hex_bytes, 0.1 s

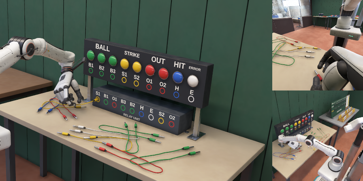R -263 692 1843, 50 84 -22, -39 -1 -92, 16, tips 24 40 154, 24 93 157, 9 62 105, -14 57 94, -30 56 85. Base. Camera 755, 2 30 95, 100 -7 0

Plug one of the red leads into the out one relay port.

7C98158457C37E9864E0B800800800800800800800800800800800800800800800800800800
